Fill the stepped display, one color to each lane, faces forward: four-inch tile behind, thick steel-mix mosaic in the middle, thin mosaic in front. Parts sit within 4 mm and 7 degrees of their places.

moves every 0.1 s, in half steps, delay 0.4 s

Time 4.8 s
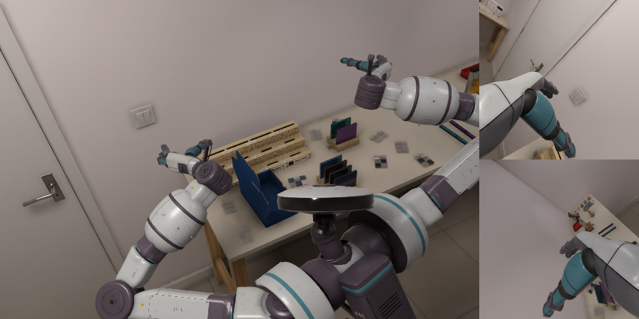C542 R586712599465513593591527531119t521486652i530630654m506630655e683731519 L428741537500529596600492503119t521514652i530370654m506370654e384782421

hold
R500496500 L500496500e504512513
R500484498e502478490 L502484498e511536536
R502470498e502460484 L502470498e520544552
R502460498e503448482 L500458500e526536557
R503450496e501440480 L500448500e531526559
R500448498e501440482 L502448500e532518556
R500452500e500446486 L502456500e528506543
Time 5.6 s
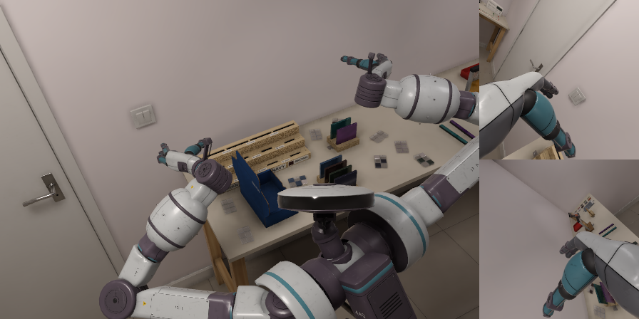C542 R586709599465513593591527531119t521486652i530630654m506630655e683729518 L428739537500529596600492503119t521514652i530370654m506370654e385786424

R500460500e502454490 L500462502502498502500e525500532
R500460500502500500500e502454490 L500462502e526498530
R500460500e502452490 L500460502e526496530
R500460500e502452490 L500460500e526494530
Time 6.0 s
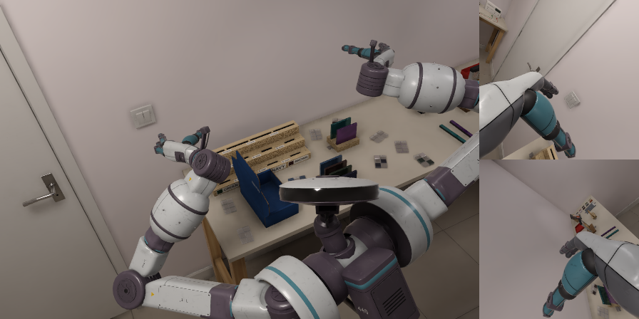C542 R586698599465513593591527531119t521486652i530630654m506630655e683717514 L429727537500529596600492502119t521514652i530370654m506370654e391791437

R500460500e500452490 L500460500e529494533
R500462500e501454492 L500464502e530494531
R500462500e501454492 L500462502e533494533
R500462502e500450490 L500462502e542500541
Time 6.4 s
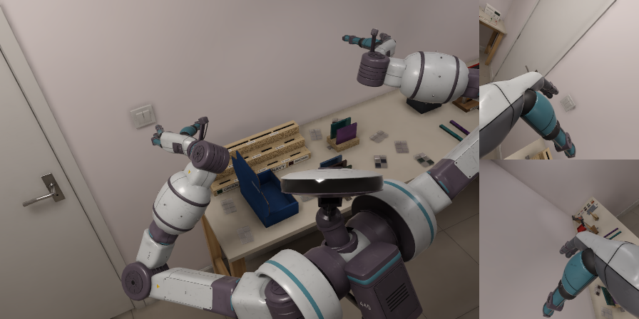C542 R587690599465512593591527531119t521486652i530630654m506630655e683706511 L428718537500528596600493503119t521514652i530370654m506370654e396790444

R500466502498500500500e499450492 L500470502e548506542
R498480502e501458496 L500484502498500498500e553516537
Re500476498 L497498504e549526536
R498502502 L497502504500498500500e529520525
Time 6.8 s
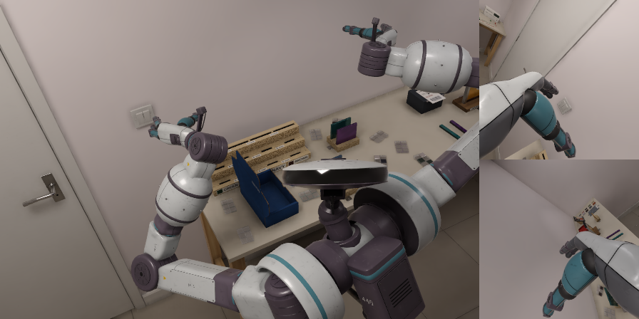C542 R586681599465512593591527531119t521486652i530630654m506630655e683695509 L428710537500528596600493503119t521514652i530370654m506370654e403789450

L500502502
R500496500
hold
B499500499
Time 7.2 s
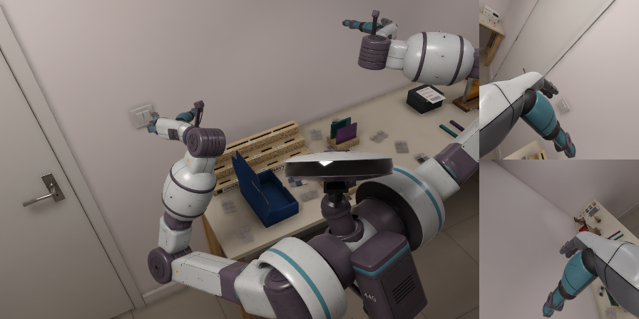C542 R586678599465513593591527531119t521486652i530630654m506630655e683686508 L428707537500529596600491502119t521514652i530370654m506370654e414792459

B492497489
B480492473
B467488456
B458485445
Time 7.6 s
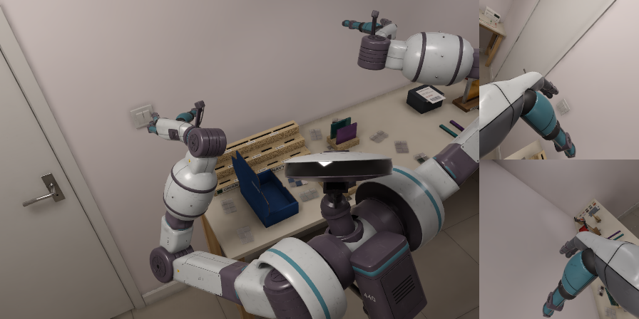C542 R586678599465513593591527531119t521486652i530630654m506630655e683687508 L428707537500529596600492503119t521514652i530370654m506370654e415793460

B456484442
B461486449
B472490463
B486495481
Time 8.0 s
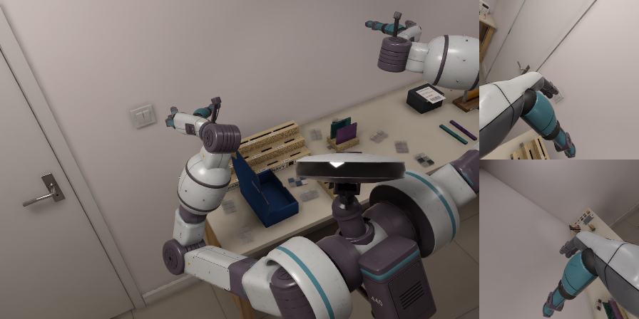C542 R611678591475513596594526521119t521486652i530630654m506630655e696686494 L448708545509529595599491493119t521514652i530370654m506370654e425793466

hold
hold
hold
hold
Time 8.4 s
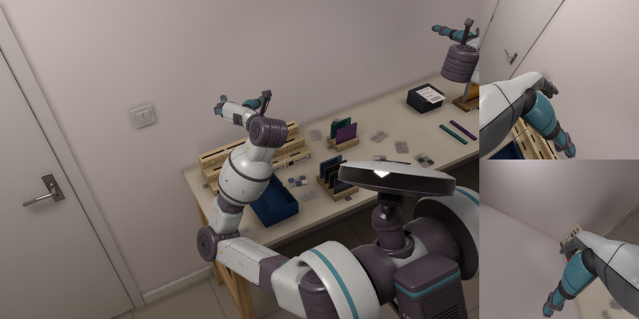C542 R652677570487512598596527509119t521486652i530630654m506630654e722687462 L484706547521528594598493480119t521514652i530370654m506370654e450793476

hold
hold
hold
hold
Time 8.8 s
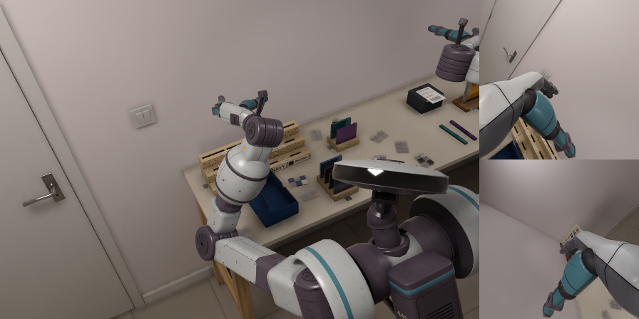C542 R648678573488513598596526509119t521486652i530630654m506630654e723687461 L480707549522529593598492480119t521514652i530370654m506370654e450793476

hold
hold
Li499500500m500503500
Li497500500m500524497
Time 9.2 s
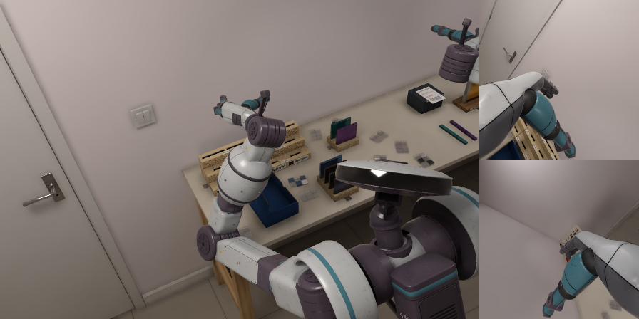C542 R650677572488513598596527509119t521486652i530630654m506630654e723687461 L482707548522529593598492480119t521514652i530370654m506370654e451793476

Li494500500m501557479
Li493500499m502568451
Lm502549445
Lm502520460
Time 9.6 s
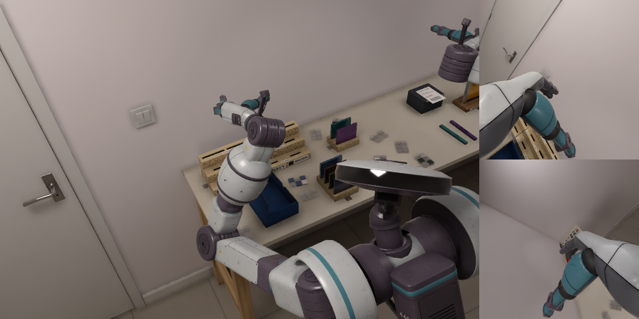C542 R650677572488513598596527509119t521486652i530630654m506630654e723687461 L482707548522529593598492480119t521514652i529370654m506372654e451793476

hold
Lm500501494
hold
Lm500500499
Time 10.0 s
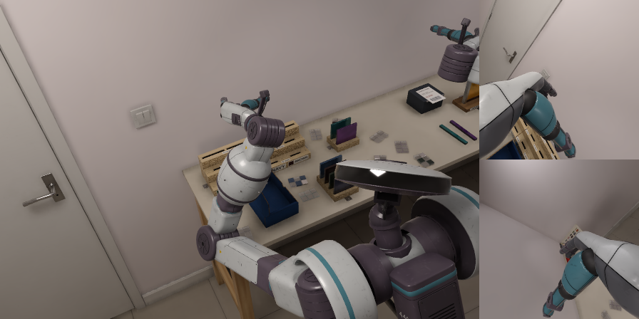C542 R650678572488513598596527509119t521486652i530630654m506630654e723687461 L482707548522529593598492480085t521514652i522374654m508444603e451793476

R500504502498498502500
R498510502497498506500e502504500
R497518504495496507500e502504498
R495524505493494509500e504508499
R493528507492492513500e508514499
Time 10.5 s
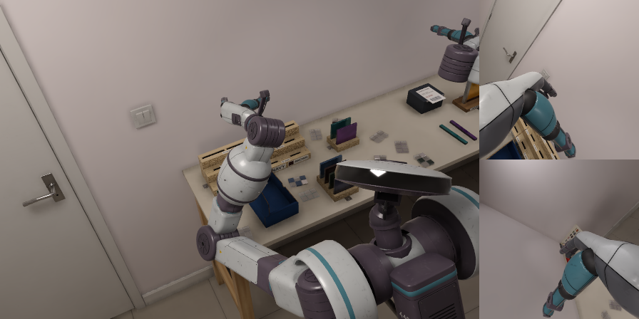C542 R650677572488513598596527509119t521486652i530630654m506630654e723687461 L482707548522529593598492480083t521514652i522374654m508446593e451793476

R491534507489492517500e508516499
R489540508487490520500e508516499
R485544508486490522500e512520502
R481546505484488526500e512522500
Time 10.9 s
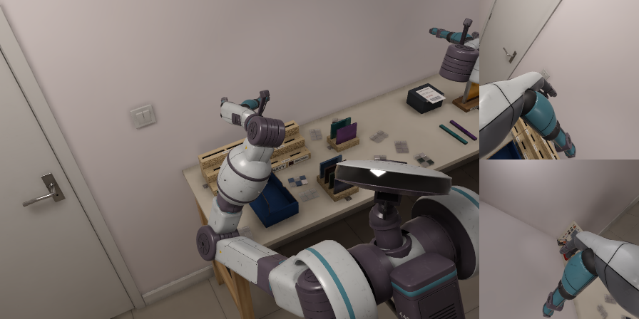C542 R649681573484516597594532510119t521486652i530630654m506630654e724688461 L482707548522529593598492480083t521514652i522374654m508446593e451793476

R475552502481486529500e514526498
R472552500481486533500e514528500
R466552499480484537500e514530502
R458552496479484541500e514532502
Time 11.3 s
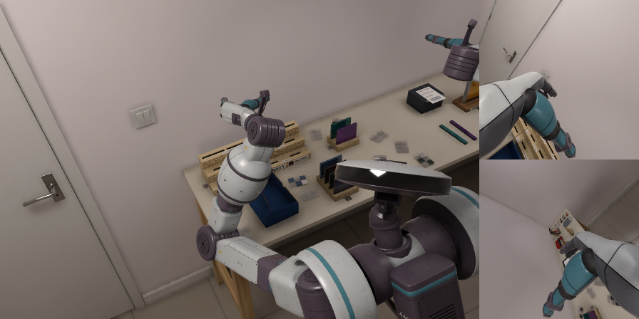C542 R646690574475520595588547513119t521486652i530630654m506630654e726692461 L482707548522529593598492480083t521514652i522374654m508446593e451793476

R453550491477484543500e514534504
R447546488475484547500e513536506
R442538485474484553500e513538508
R438528480473486555500e513540510
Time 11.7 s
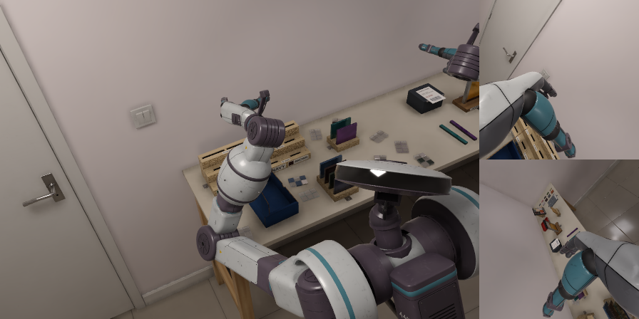C542 R638702574459524588571569514119t521486652i530630654m506630654e728698461 L482707548522529593598492480083t521514652i522374654m508446593e451793476

R437520478471486558500e512542512
R435510476470486560500e512546514
R435498476468488564500e509546518
R437488478466490566500e507546521
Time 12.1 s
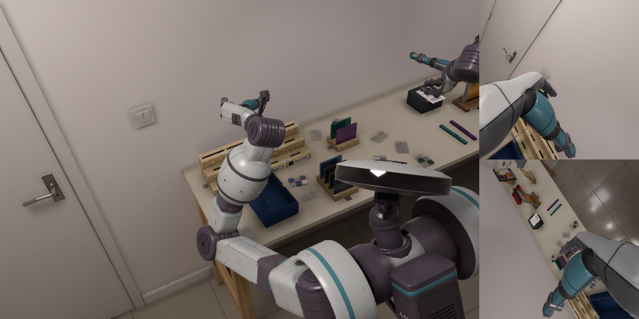C542 R626712571442521579540591506119t521486652i530630654m506630654e731705463 L482707548522529593598492480083t521514652i522374654m508446593e451793476

R438476480465490567500e507546521
R444466481463492567500e505546523
R453458487459494569500e502546527
R460452496457496568500e502546529
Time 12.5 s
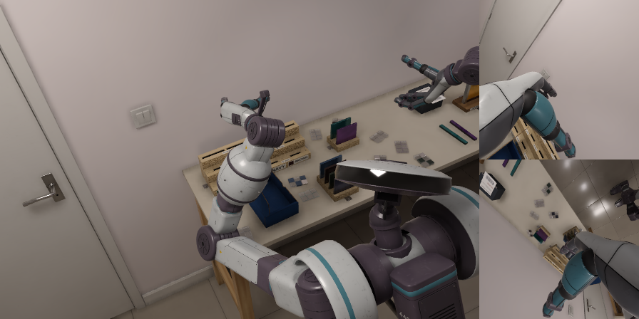C542 R611713566429507571496599486119t521486652i530630654m506630654e733714465 L482707548522529593598492480083t521514652i522374654m508446593e451793476

R467448503455498568500
R474448512453498568500
R482448522449500565500
R489452531446500562500
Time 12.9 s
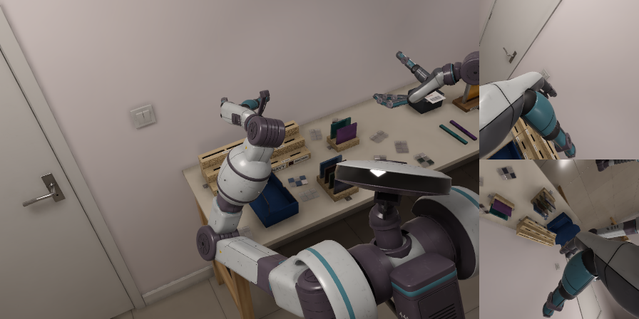C542 R598706562428490568451577459119t521486652i530630654m506630654e734723470 L482707548522529593598492480083t521514652i522374654m508446593e451793476

R494460538444502560500
R497468546442504558500
R498480552441504554500
R497492556438504549500
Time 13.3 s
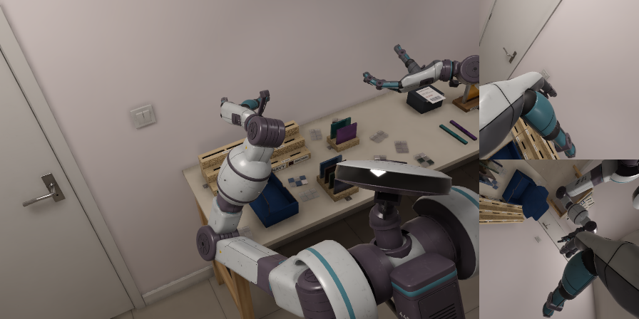C542 R593694564436482574424525440119t521486652i530630654m506630654e734731477 L482707548522529593598492480083t521514652i522374654m508446593e451793476

R495504558436506545500
R491516557435506541500
R487526557435504539500
R484534554434504532500
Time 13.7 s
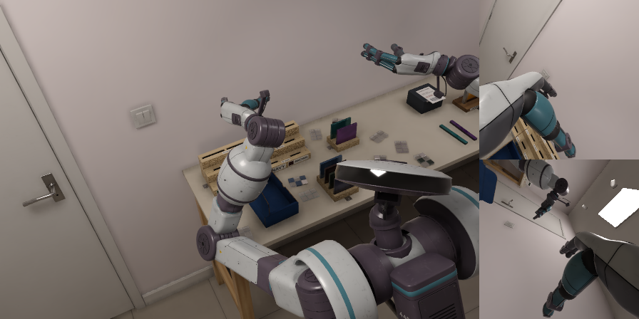C542 R593687574444492582424465445119t521486652i530630654m506630654e731737484 L482707548522529593598492480083t521514652i522374654m508446593e451793476

R479544547435504528500e477516545
R472556538434504524500e478506539 Le500500498
R471562530436504519500e478504537
R466572523429504517500e478500539
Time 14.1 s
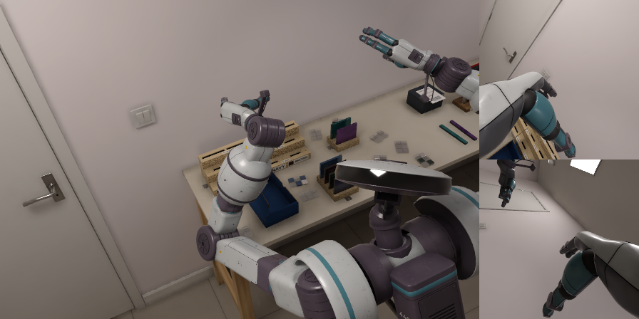C542 R591692586445517582441423476119t521486652i530630654m506630654e728741492 L482707548522529593598492480083t521514652i522374654m508446593e451793476

R463574515433502512500e479496533 Le500498500
R465572505440502507500e483494532
R466570495445502504500e479498531
R468568487447502502500e482498528
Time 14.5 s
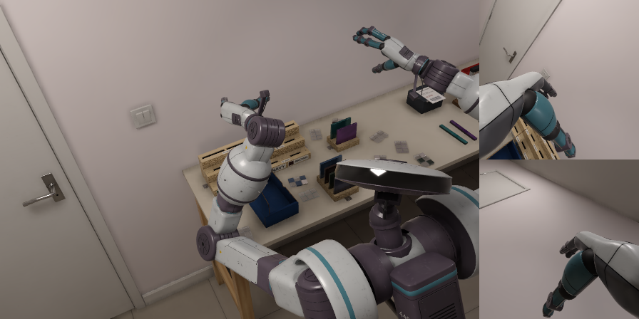C542 R586704594442543569456412518119t521486652i530630654m506630654e723744500 L482707548522529593598492480083t521514652i522374654m508446593e451793476

R469566479447500500500e484492526
R471564475450500498500e482492524
R474558472454500495500e484490524
R476554470458500494500e482492522
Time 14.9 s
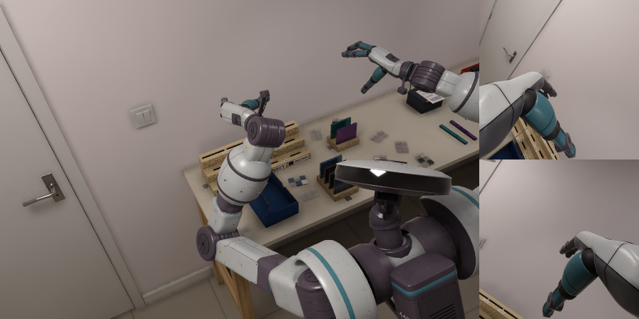C542 R578721595439566543462427557119t521486652i530630654m506630654e719743507 L482707548522529593598492480083t521514652i522374654m508446593e451793476

R481548469460500494500e485492520
R485546469465500493500e487490518
R486538470469500493500e487490516
R490532470473498494500e488494514
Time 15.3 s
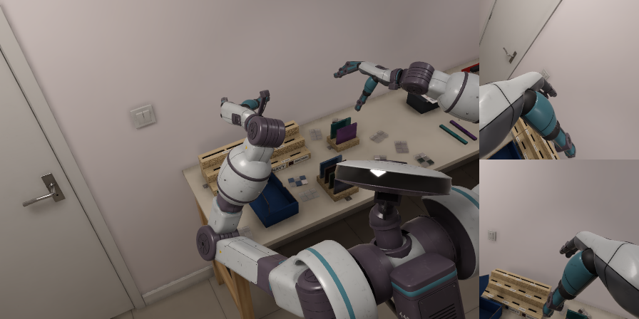C542 R571736588439578516462454580119t521486652i530630654m506630654e715742512 L482707548522529593598492480083t521514652i522374654m508446593e451793476

R492528474475498494500e490494513
R493522479479500493500e490492513
R495518481485500494500e493494509
R497514483488500496500e497496506
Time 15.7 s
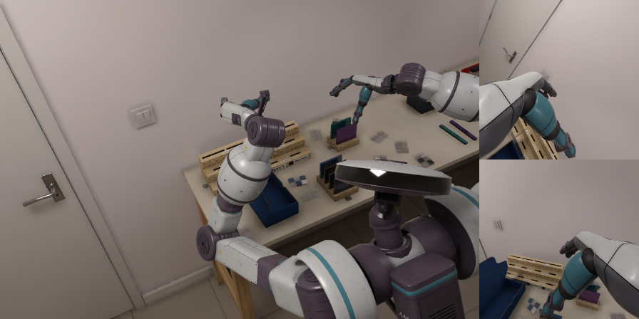C542 R568746581443582494461479589119t521486652i530630654m506630654e712740516 L482707548522529593598492480083t521514652i522374654m508446593e451793476

R498508490490498498500e497496506
R499504494e497498504
R500502498498500498500e496500501
Re498500500
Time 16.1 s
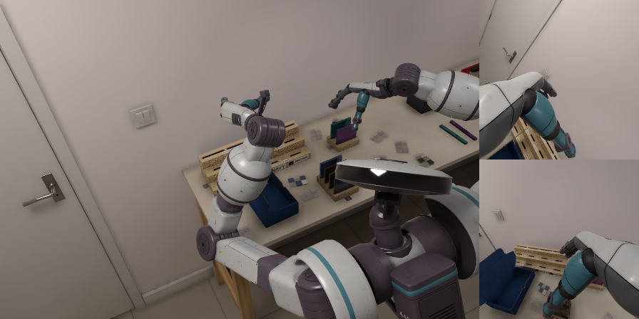C542 R566751575447582481460495591119t521486652i530630654m506630654e710739518 L482707548522529593598492480083t521514652i522374654m508446593e451793476

hold
hold
hold
L502500500
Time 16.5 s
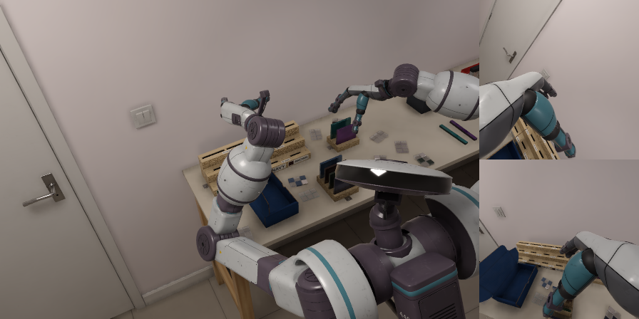C542 R566753573448582477459500591119t521486652i530630654m506630654e710738518 L482707548522529593598492480083t521514652i522374654m508446593e451793476

L508498503499502504500
L515494506498506510500e488486498
L523490508498510514500e481478495
L531490509497512518500e477472494
L537488512497514522500e471464491
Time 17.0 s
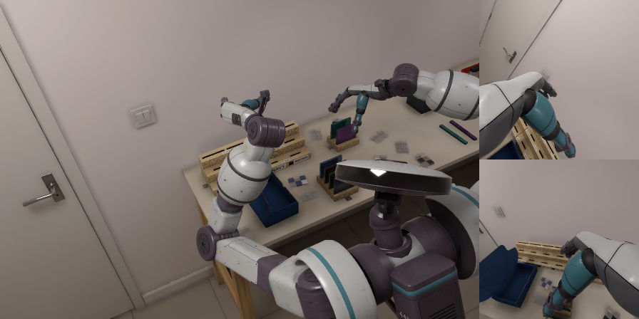C542 R566752573448582477459500591119t521486652i530630654m506630654e710738518 L482707548522529593598492480083t521514652i522374654m508446593e451793476

L543492513494516525500e467458489
L547492513494520527500e464452484
L548498514491522531500e460448482
L548506514489522533500e457442477
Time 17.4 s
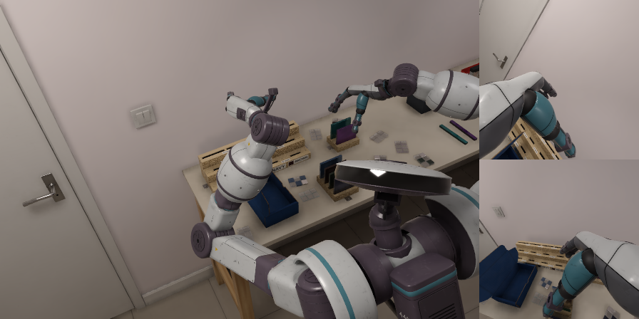C542 R566753573448582477459500591119t521486652i530630654m506630654e710738518 L488705550525533591596504473083t521514652i522374654m508446593e447789476

L548514514487524534500e456436471
L543520513485526534500e453432464
L535530509483526534500e452430458
L527538508481524533500e451428452
